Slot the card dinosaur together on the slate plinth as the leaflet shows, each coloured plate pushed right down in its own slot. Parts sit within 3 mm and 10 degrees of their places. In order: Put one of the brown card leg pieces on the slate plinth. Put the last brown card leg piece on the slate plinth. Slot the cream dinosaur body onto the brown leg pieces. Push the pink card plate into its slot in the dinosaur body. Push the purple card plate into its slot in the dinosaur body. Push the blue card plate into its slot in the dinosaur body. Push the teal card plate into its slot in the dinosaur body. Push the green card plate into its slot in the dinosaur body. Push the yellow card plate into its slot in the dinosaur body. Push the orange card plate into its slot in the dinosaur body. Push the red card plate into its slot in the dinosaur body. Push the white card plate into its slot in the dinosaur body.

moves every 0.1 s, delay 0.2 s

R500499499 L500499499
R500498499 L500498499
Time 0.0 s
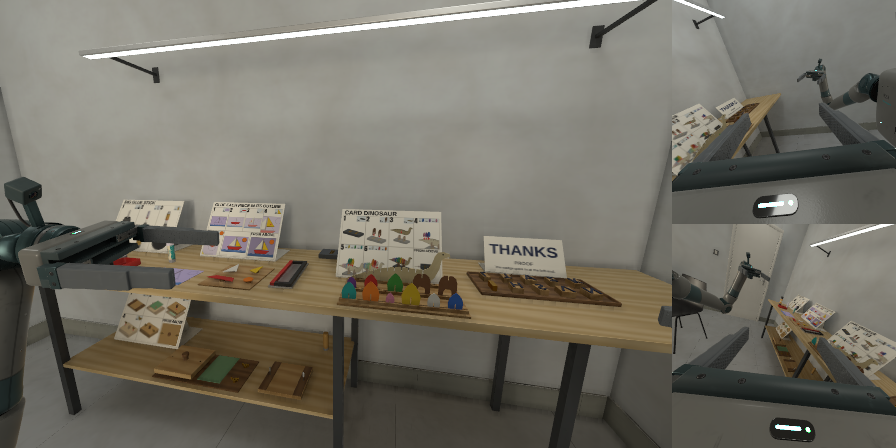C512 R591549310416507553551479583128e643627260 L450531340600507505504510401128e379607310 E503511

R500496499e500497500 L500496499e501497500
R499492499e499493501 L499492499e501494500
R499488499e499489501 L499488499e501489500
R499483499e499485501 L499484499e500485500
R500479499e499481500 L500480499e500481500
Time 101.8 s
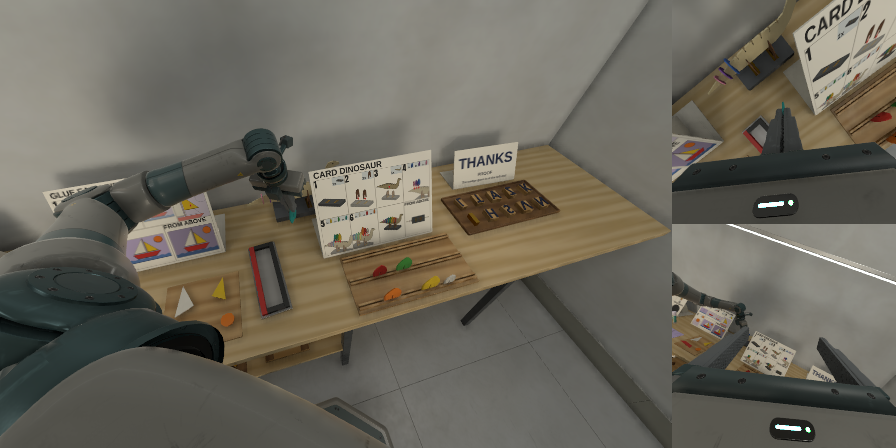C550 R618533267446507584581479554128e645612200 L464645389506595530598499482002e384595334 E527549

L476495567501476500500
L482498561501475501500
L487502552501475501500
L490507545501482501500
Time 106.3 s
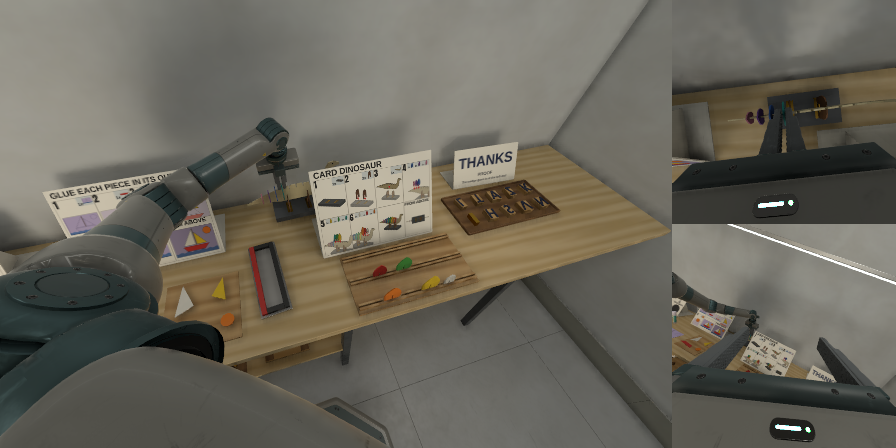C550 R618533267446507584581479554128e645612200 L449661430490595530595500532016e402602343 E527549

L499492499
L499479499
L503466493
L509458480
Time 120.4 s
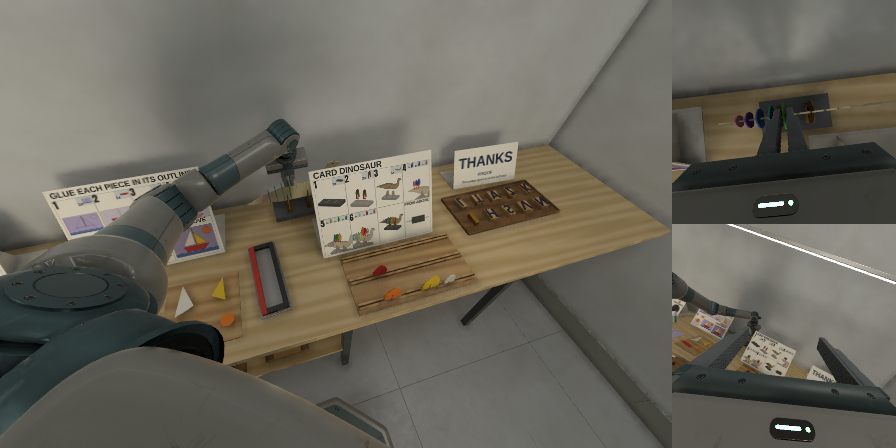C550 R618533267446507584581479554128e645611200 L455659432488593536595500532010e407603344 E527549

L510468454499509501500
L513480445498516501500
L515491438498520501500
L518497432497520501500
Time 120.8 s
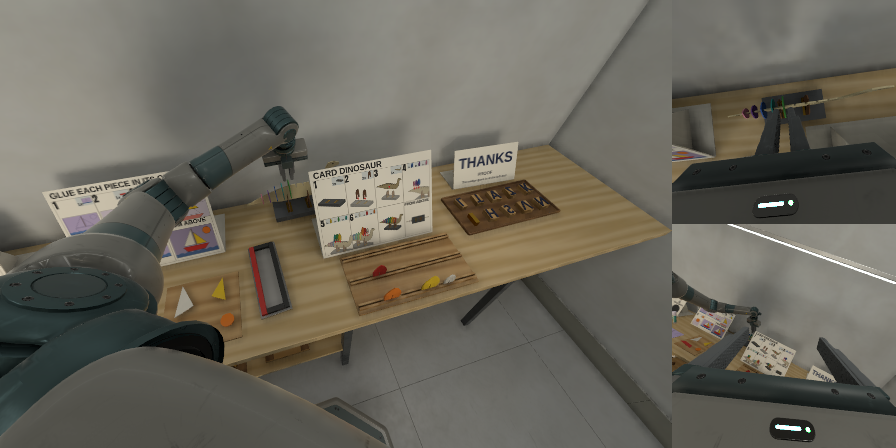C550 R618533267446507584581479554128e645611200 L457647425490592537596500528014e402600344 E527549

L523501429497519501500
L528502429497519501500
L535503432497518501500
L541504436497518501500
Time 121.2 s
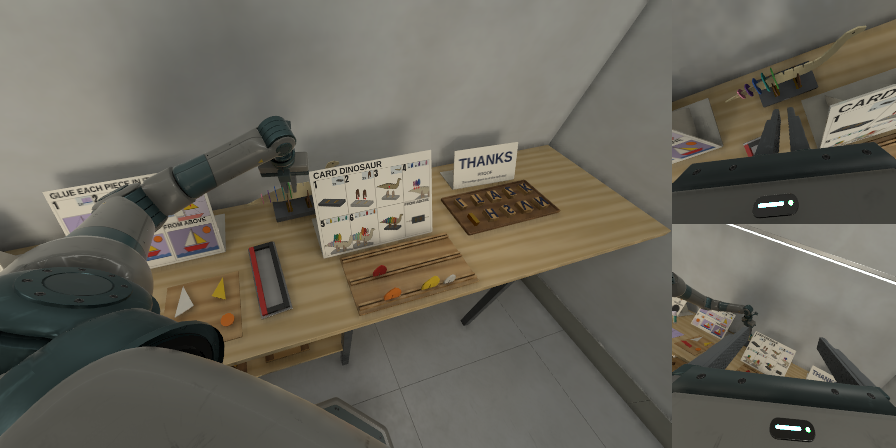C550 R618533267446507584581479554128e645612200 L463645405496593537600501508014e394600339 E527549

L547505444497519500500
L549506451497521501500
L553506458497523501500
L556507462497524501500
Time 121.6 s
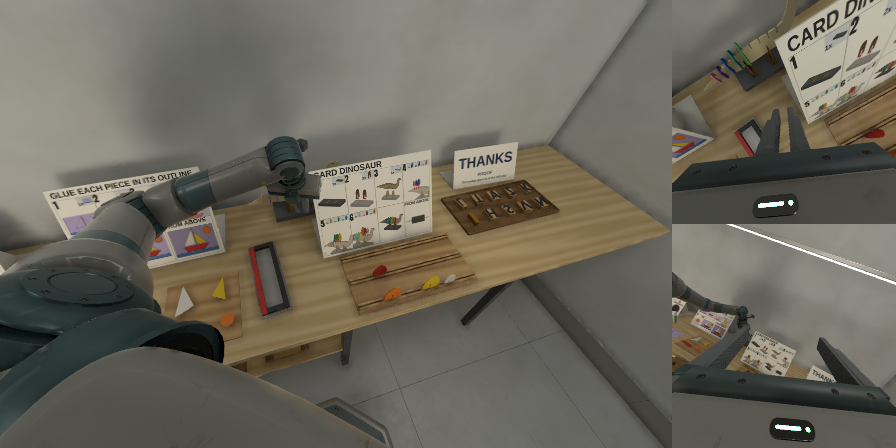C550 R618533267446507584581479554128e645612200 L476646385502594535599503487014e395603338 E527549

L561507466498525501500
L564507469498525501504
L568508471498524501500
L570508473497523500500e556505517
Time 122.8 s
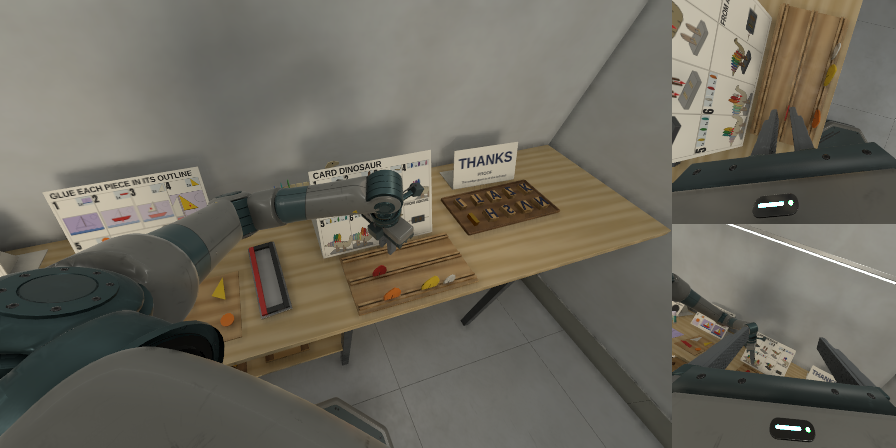C550 R618533267446507584581479554128e644612200 L539654357519596518561503421021e444612349 E527549

L554508480498522500500
L547509482499519500505
L539512485499513500500
L532516488
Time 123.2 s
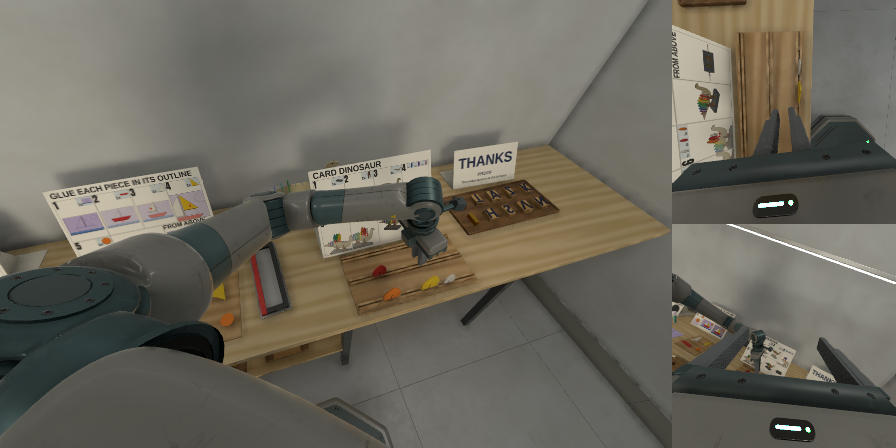C550 R617533267446507584581479554128e644612200 L559658350522597510539501408017e461611349 E527549

L521517492
L511516496
L503512498
L500507499
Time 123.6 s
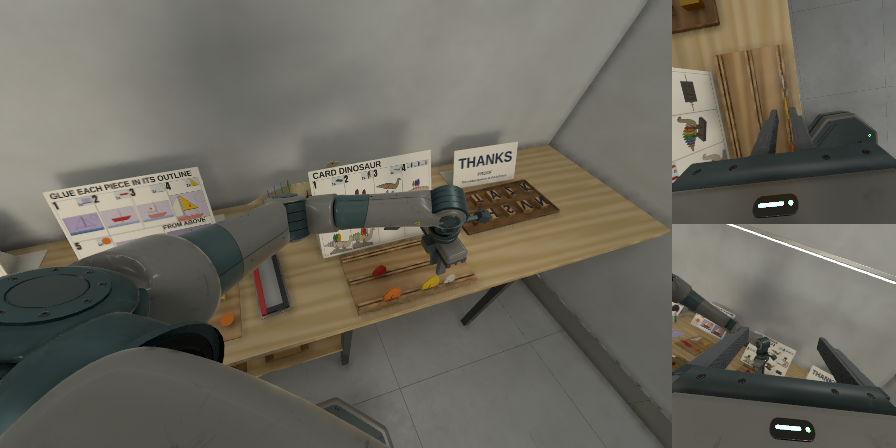C550 R617533267446507584581479554128e644611200 L571662346522597507529500404022e472611346 E527549

L499503499
hold
hold
hold
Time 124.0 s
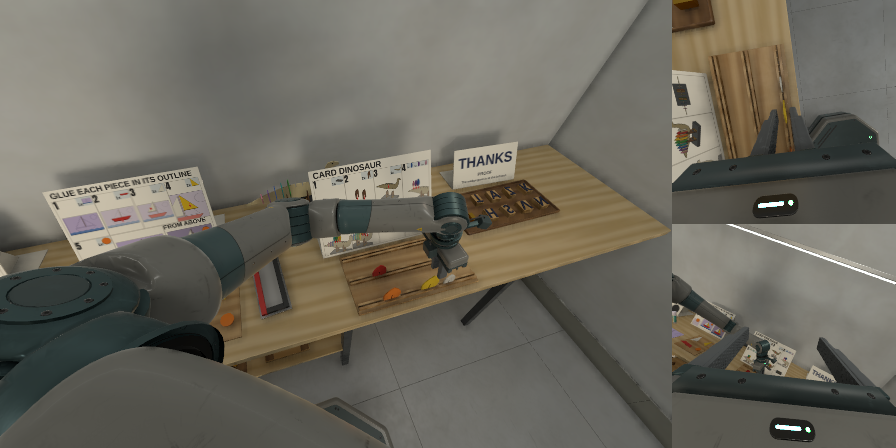C550 R617533267446507584581479554128e644611200 L572666345523597507529500404022e473612345 E527549

hold
hold
L498499500
L497499500
L497499501
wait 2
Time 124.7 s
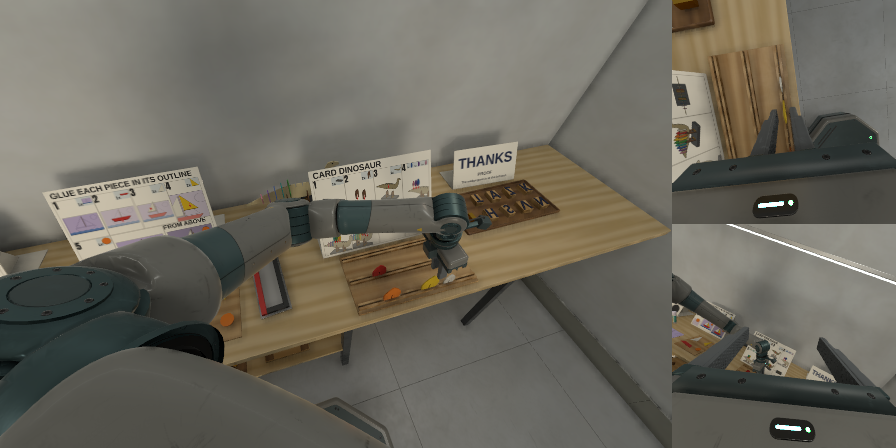C550 R617533267446507584581479554128e644612200 L572666345523597507529500404022e472613345 E527549

hold
hold
L498509499
L498520499501500499500
L498529499
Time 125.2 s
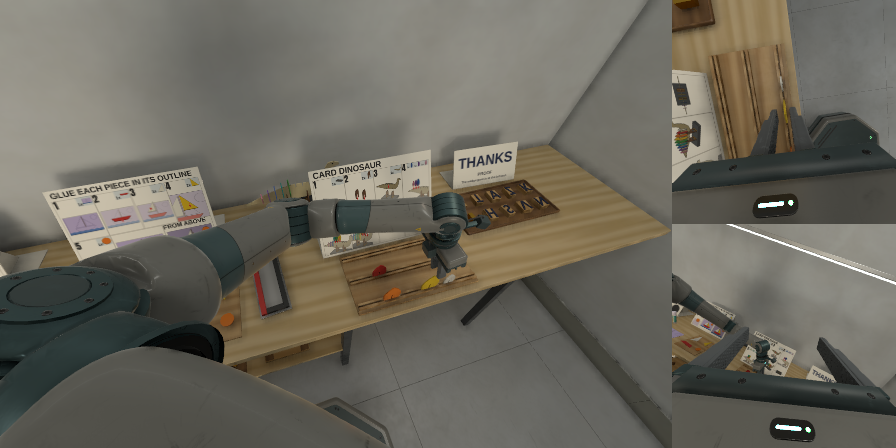C550 R617533267446507584581479554128e644611200 L572666346523597507529500404022e472613345 E527549

L498530500
L498525500
L499517499
L499509499
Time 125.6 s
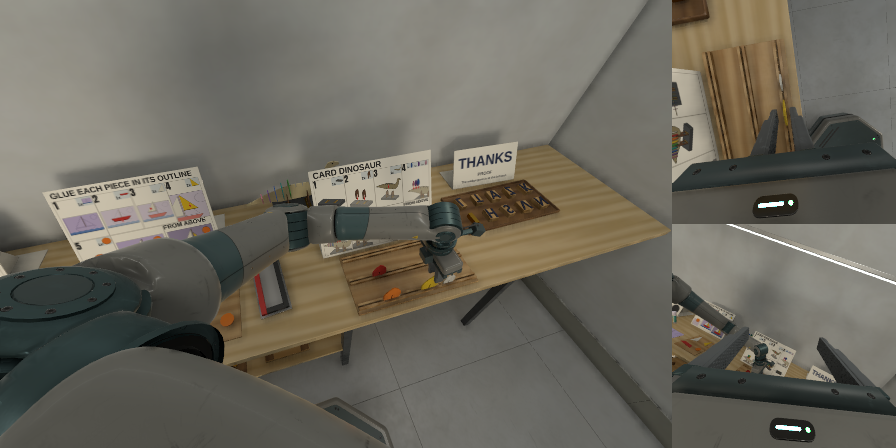C550 R617533267446507584581479554128e644611200 L572673346523597507529500404022e471616343 E527549

hold
hold
hold
L499499500500500500478
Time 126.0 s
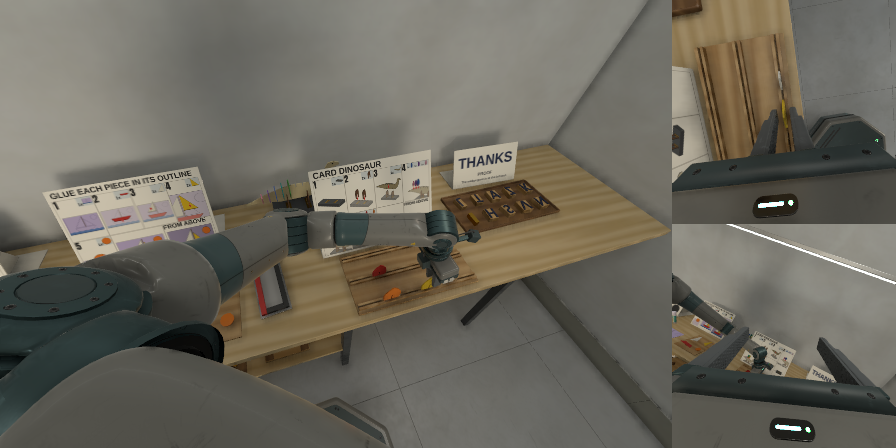C550 R617533267446507584581479554128e644611200 L572678346524597508529501404022e471617342 E527549

hold
hold
hold
hold
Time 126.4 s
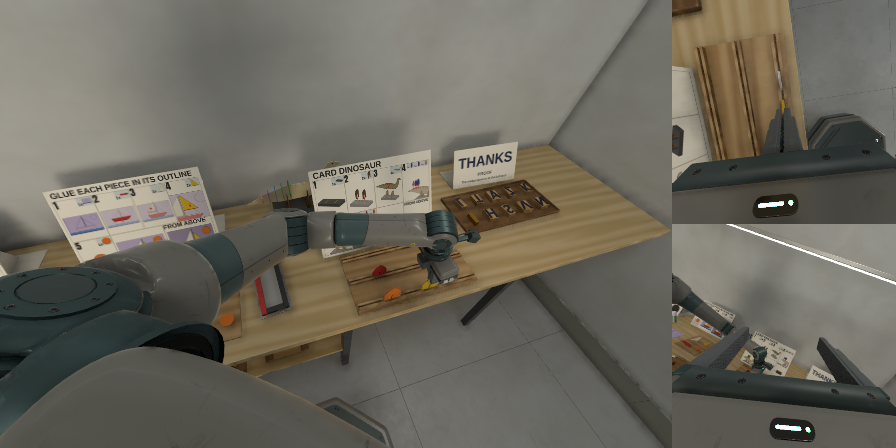C550 R617533267446507584581479554128e644612200 L572678346523597507529500404002e471617342 E527549

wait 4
L500499500
hold
hold
hold
L498485500
L495471501
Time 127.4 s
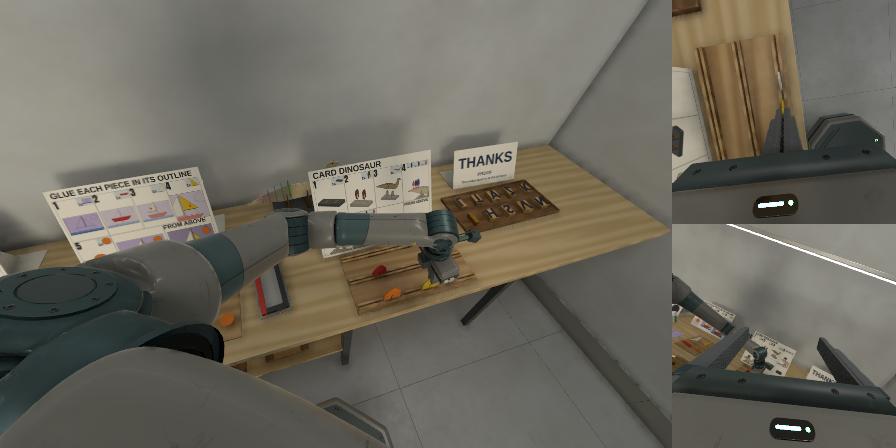C550 R617533267446507584581479554128e644612200 L572678346523597507528500404002e471617342 E527549

L482458506
L467456511499498500500
L459463514499491500500
L457472515499484500500
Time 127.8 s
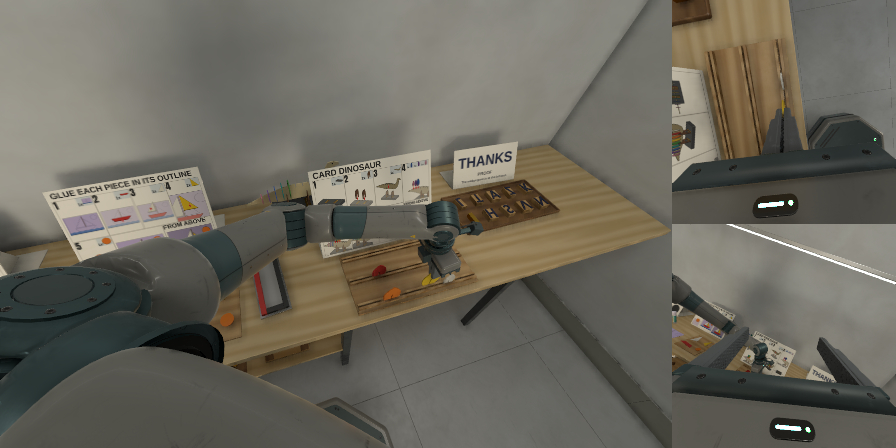C550 R617533267446507584581479554128e644612200 L569670347524597508529501404002e470615344 E527549

L451478517499479500500
L443480520500477501500e457500504
L435479523500477501500
L431478524500477501500
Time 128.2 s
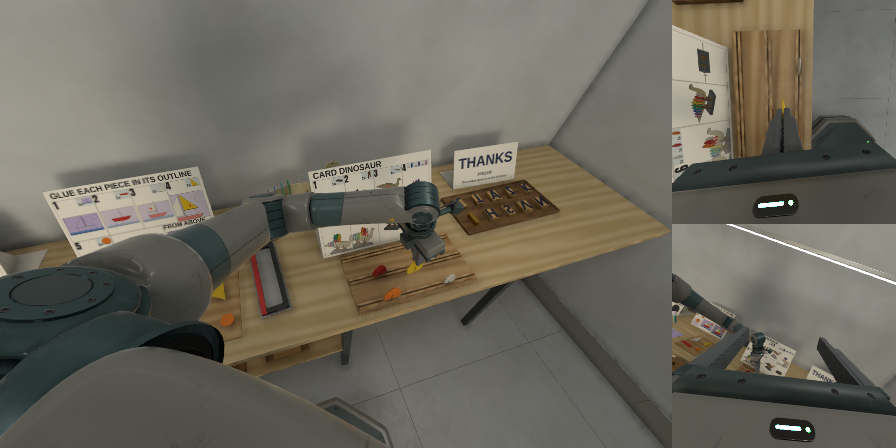C550 R617533267446507584581479554128e644612200 L556660352523597511544500410002e459612348 E527549

L430477525500477500500
L430478525500478500500
L430478525500478500500
L430478525500478501500
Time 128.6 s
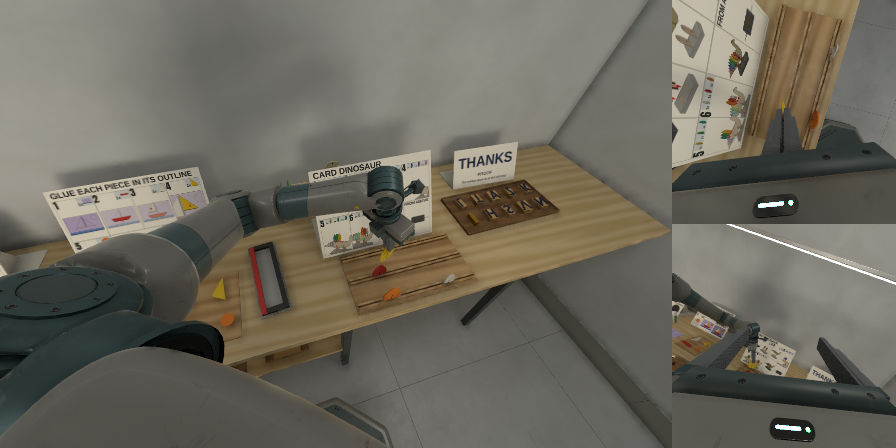C550 R617533267446507584581479554128e644612200 L534654359519597516566500425002e442611349 E527549

L430478524499477501500
L430477525499477501500
L431478527500477500500
L433479529500476500500e450473496
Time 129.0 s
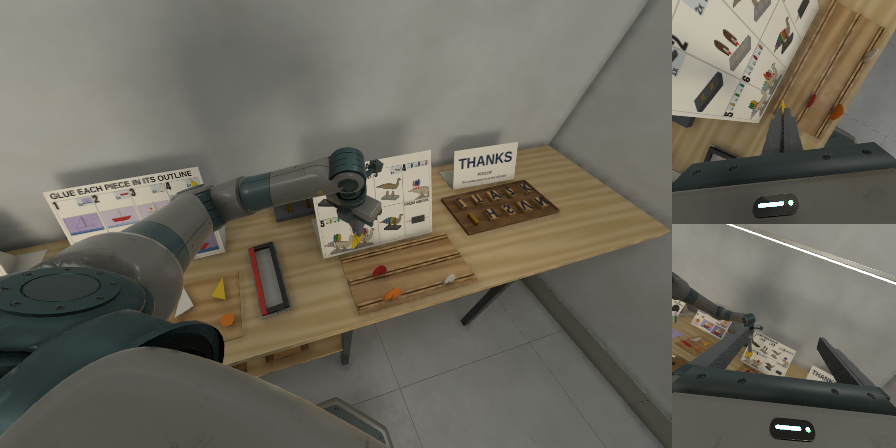C550 R618533267446507584581479554128e644612200 L512647367515597520582500443002e423607349 E527549

L438481530500475500500e454468497
L442482533500475501500e461469498
L446483537500476501500
L449485543500478500500
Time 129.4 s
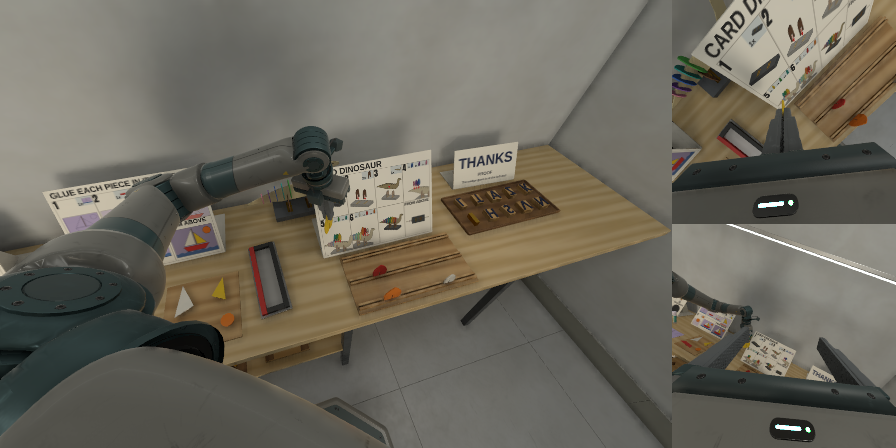C550 R618533267446507584581479554128e645612200 L492640377509597523594499467002e407599347 E527549

L452486550500480500500
L457488557500481500500
L463491563501482500500
L471494568501481500500
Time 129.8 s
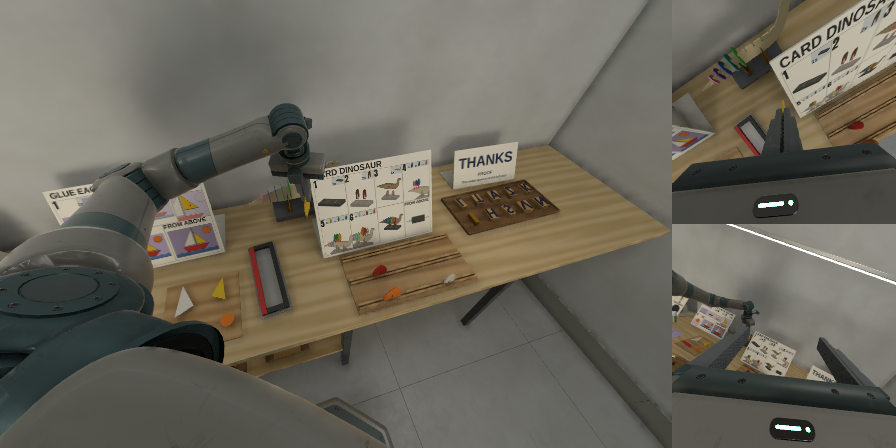C550 R618533267446507584581479554128e645611200 L475635391503597524600499491002e397591346 E527549

L477497571501481501500
L482500571501480501500
L485504566501481501500
L487510559502482500500
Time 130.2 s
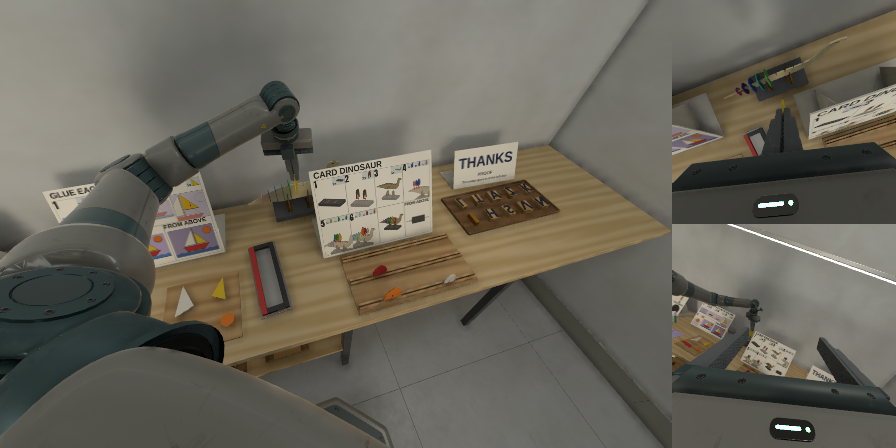C550 R618533267446507584581479554128e645611200 L466634413498597523599500512002e399588348 E527549

L490519547502487500500
L492527534
L496526520
L498521509
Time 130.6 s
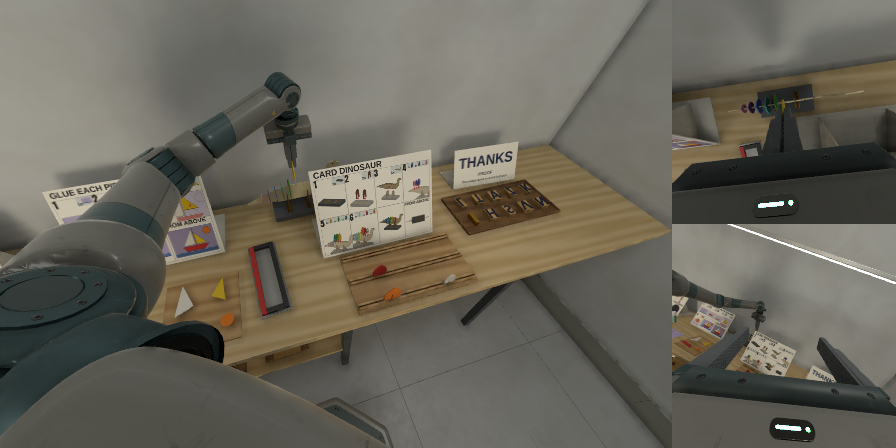C550 R618533267446507584581479554128e645611200 L462638431493597522595500530002e409587353 E527549

L500513502
hold
L500502499
hold
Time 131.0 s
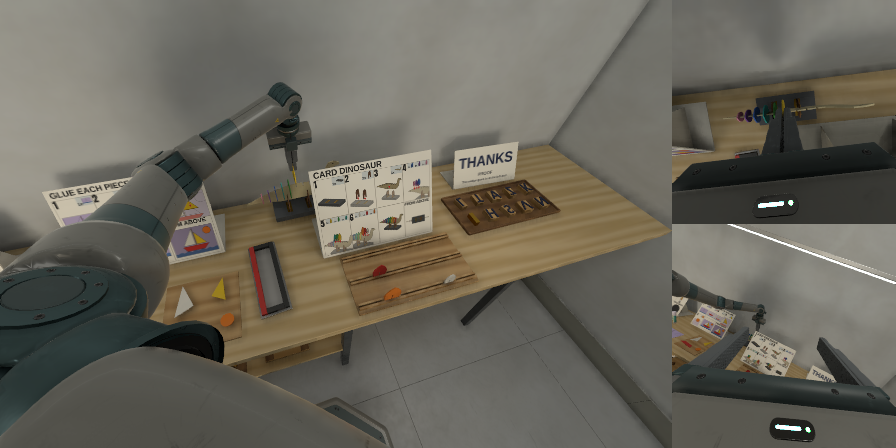C550 R618533267446507584581479554128e645611200 L461644435493597523595500532002e412589353 E527549

hold
hold
hold
L500499498
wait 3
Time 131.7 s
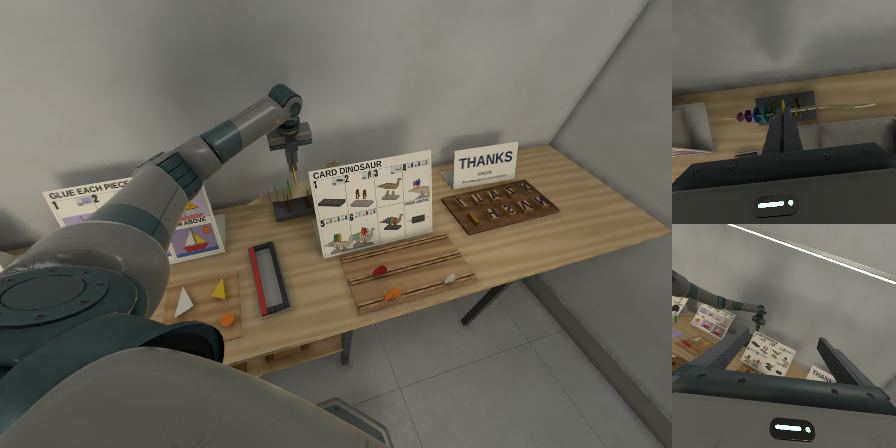C550 R618533267446507584581479554128e645611200 L461645435493597523595500531002e412590353 E527549

hold
hold
L500499499
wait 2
L500500498
L500502498
L500505498500500501500
L500508498
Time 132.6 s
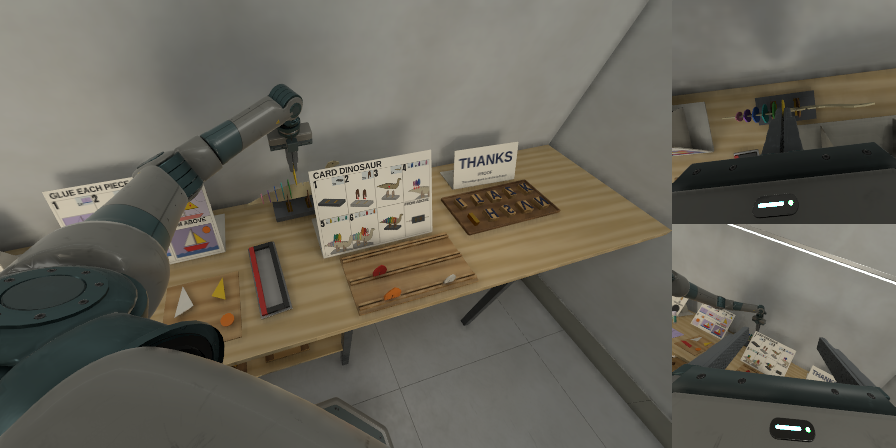C550 R618533267446507584581479554128e645611200 L461645434493597523595500531002e412590353 E527549

L500510499
L500512499
L499513499
L499513499
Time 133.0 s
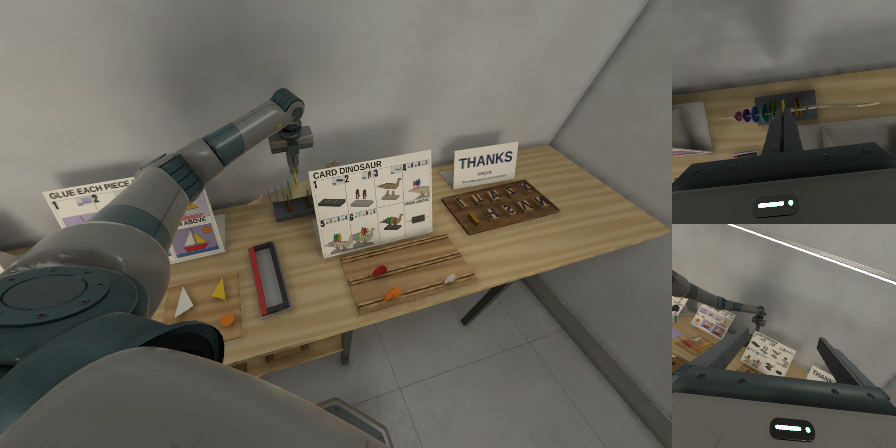C550 R618533267446507584581479554128e645611200 L461648434492597523595500531002e413591353 E527549

L499513499
L500513499
L500514499
L500513499
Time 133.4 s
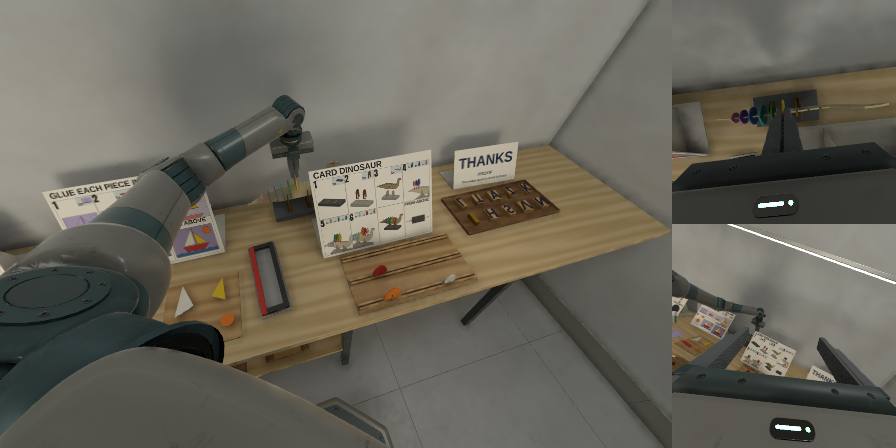C550 R618533267446507584581479554128e645611200 L461652434492597523595500531002e413592353 E527549

L499513499
L499513499
L499511499
L499508499
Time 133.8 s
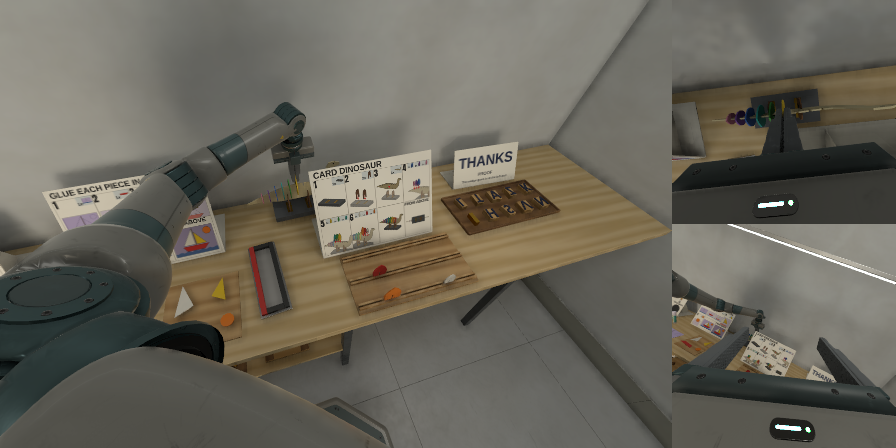C550 R618533267446507584581479554128e645611200 L462657434492597523595500531002e414594352 E527549

hold
hold
hold
L499500499501500500515
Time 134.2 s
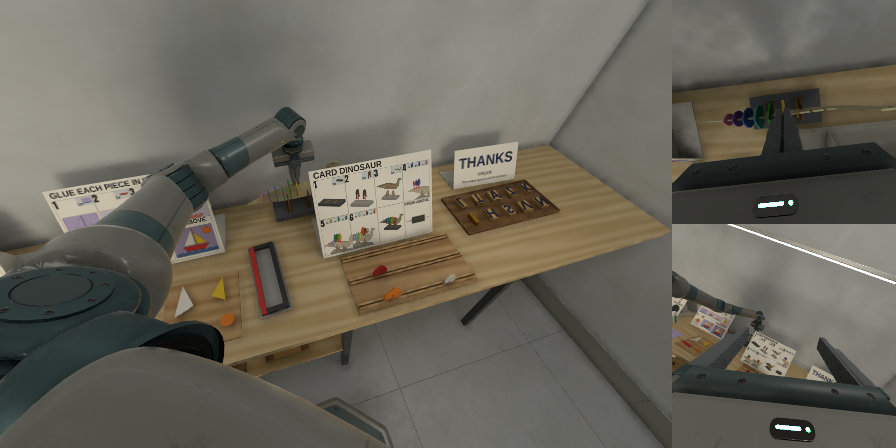C550 R618533267446507584581479554128e645611200 L461660434492597523595500531002e414595351 E527549

L499500499500500500508
L499497499
L499485499
L500471496
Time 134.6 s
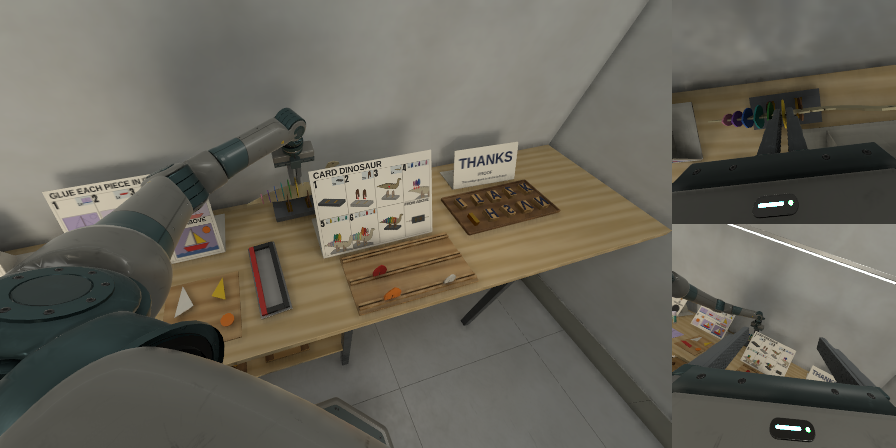C550 R618533267446507584581479554128e645611200 L461660434492597523595500531010e414596351 E527549

L498461484501501499500
L497459470500503500500
L496468456500510500504
L496479447500516500500
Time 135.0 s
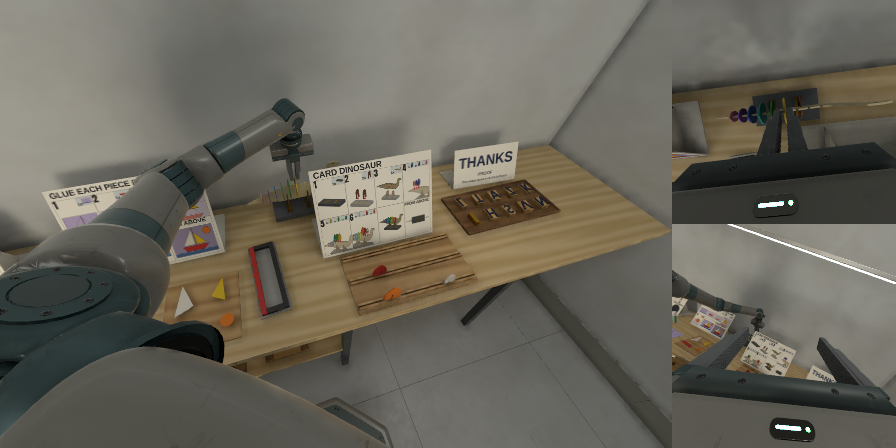C550 R618533267446507584581479554128e644611200 L461652432492597524595500531010e412593352 E527549

L496491438499520500500
L496497431499521500500
L501501426498521500500
L508502425498521500500
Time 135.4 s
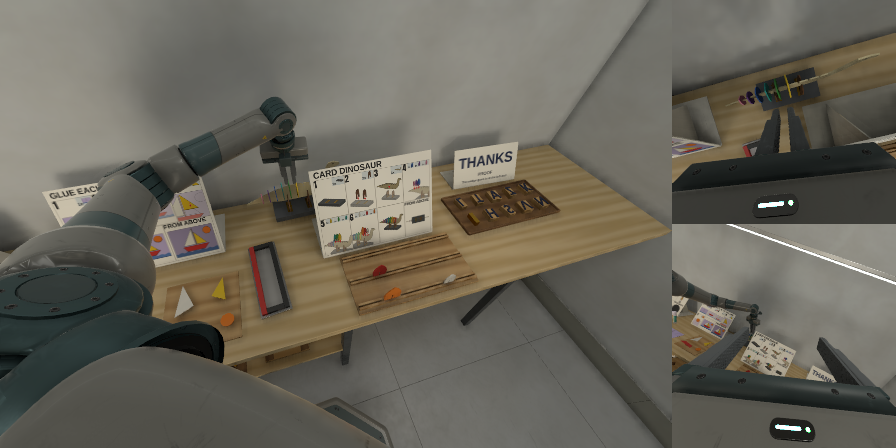C550 R618533267446507584581479554128e645611200 L461645416496597526599500515014e399591347 E527549

L519504426498521500500
L528506431499521500500
L534507439499522500500
L537508448499523500500
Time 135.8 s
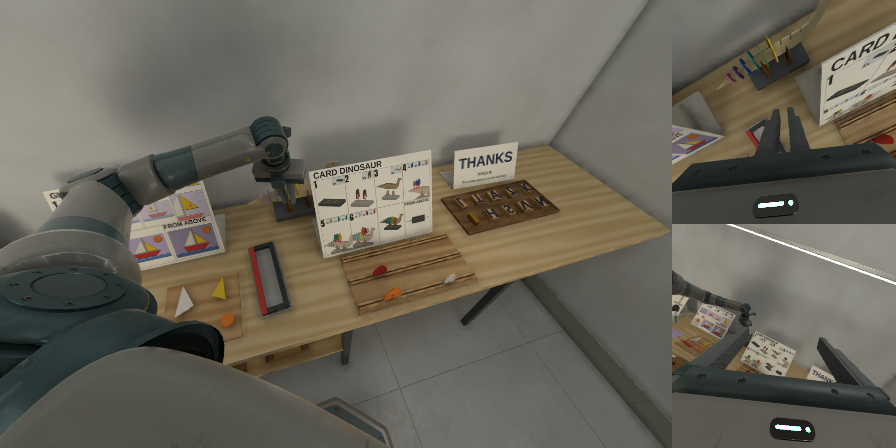C550 R618533267446507584581479554128e645611200 L464645393501597526600501492014e387589340 E527549

L541508455498525499500
L544509458498526499500
L550509460499526500500
L555509461499526500505
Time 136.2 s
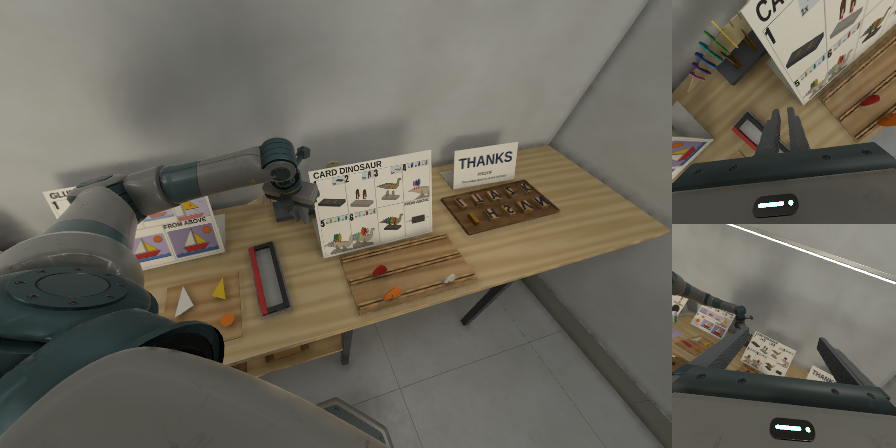C550 R618533267446507584581479554128e645611200 L476648377508597524594501467014e388593339 E527549

L560510461500525500500
L562510461500525500500
L564511461500525499497
L565511461500526499500
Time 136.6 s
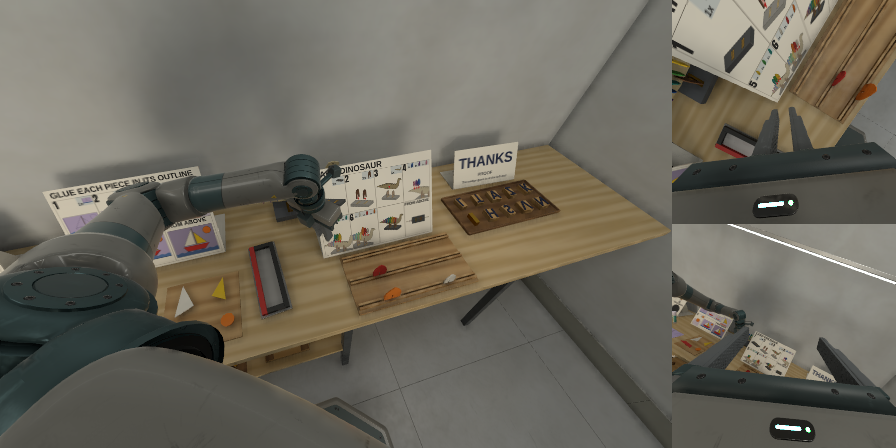C550 R618533267446507584581479554128e645611200 L494651364514597520581501441019e399600342 E527549

L565511461499526500500
L564511462500526500500
L560510464500525500500
L554510467500525499500
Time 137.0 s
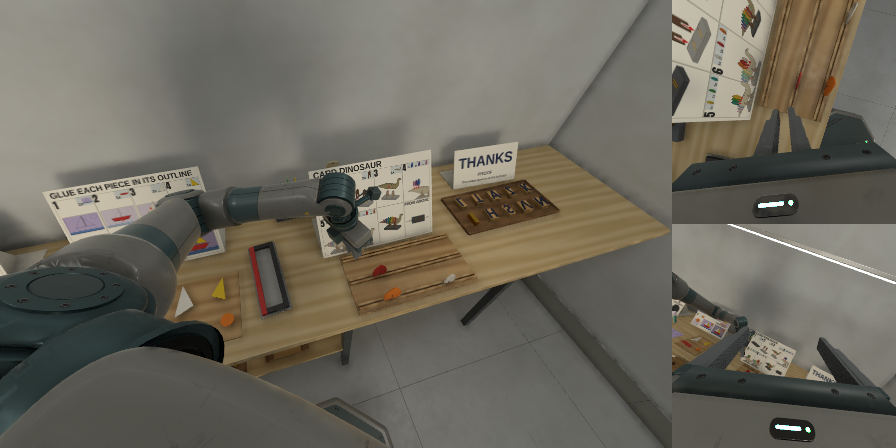C550 R618533267446507584581479554128e645611200 L515655352519597515561501421016e417608346 E527549

L547509471500523499505
L540511474499521499506
L534514478500514499500
L529518482
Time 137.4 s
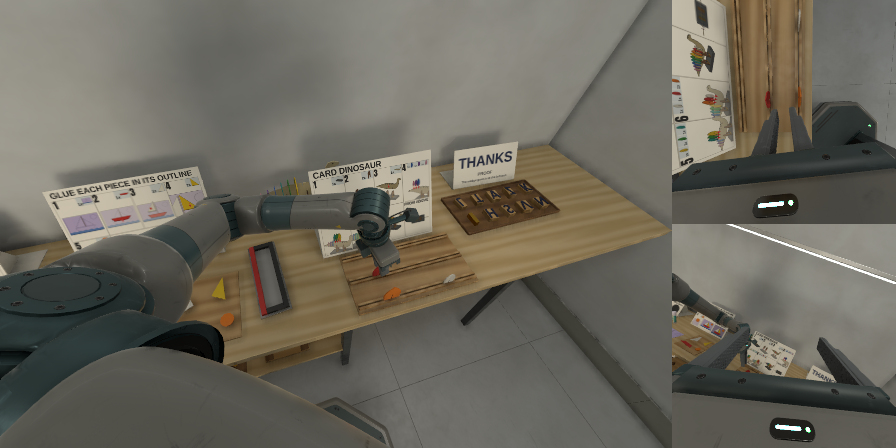C550 R618533267446507584581479554128e644611200 L532659342522597510537501407022e434612348 E527549

L519519487
L510516493500501500500
L503511497
L500507499
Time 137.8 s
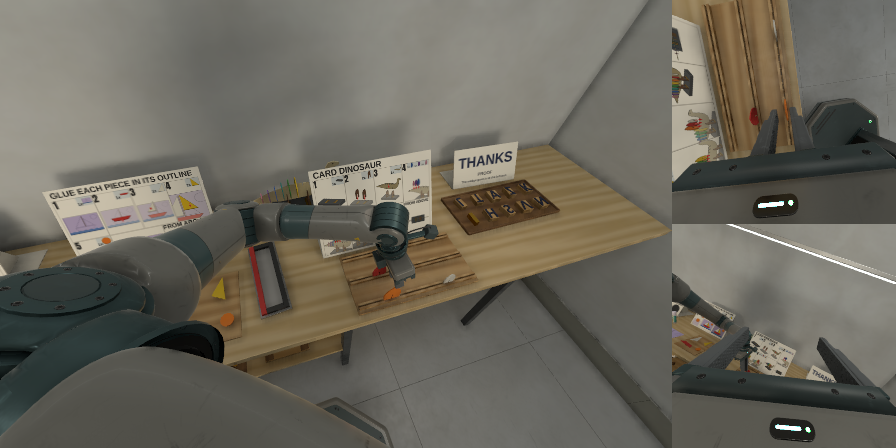C550 R617533267446507584581479554128e644611200 L541665337523597507529500404022e443616346 E527549

hold
hold
hold
hold
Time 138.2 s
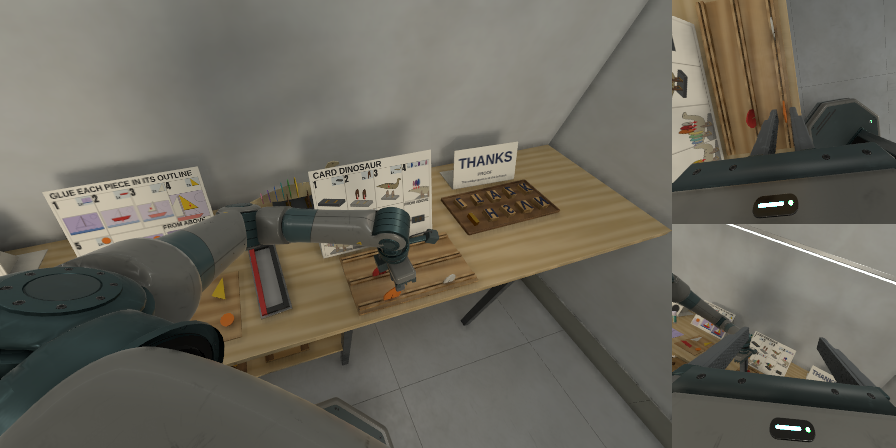C550 R617533267446507584581479554128e644611200 L542667337523597507528500404022e444617345 E527549

hold
hold
L497499500
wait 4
L499509500
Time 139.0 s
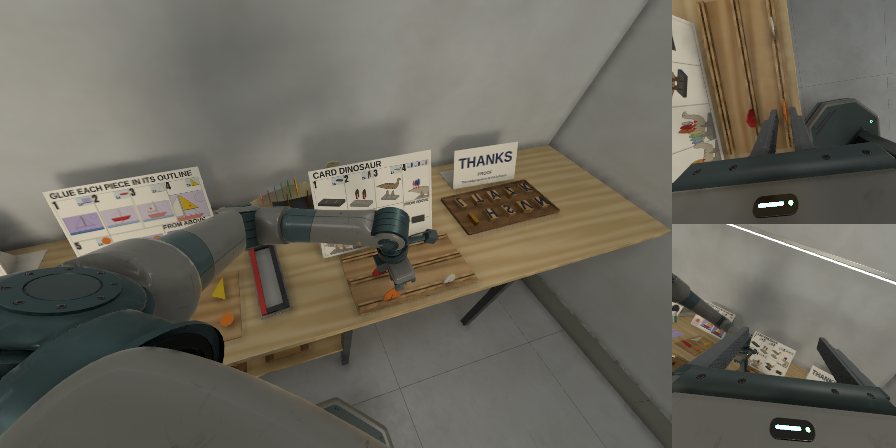C550 R617533267446507584581479554128e644611200 L542667337523597507528500404022e444617345 E527549

L498519500500500499500
L498527500
L498527500
L499522500
L499516499
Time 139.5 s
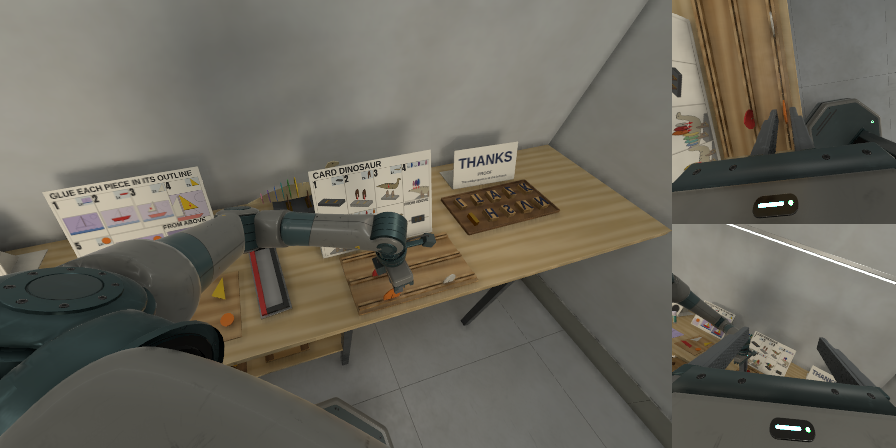C550 R617533267446507584581479554128e644611200 L542672337523597507528500404022e442619344 E527549

L499509499
hold
hold
hold
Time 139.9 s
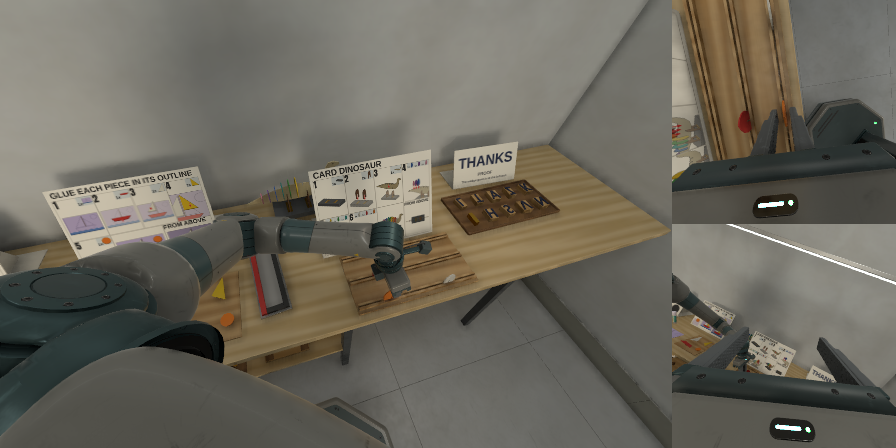C550 R617533267446507584581479554128e644611200 L542678337524597507528500404022e442621342 E527549

L499499500500500500478
L499499500
hold
hold
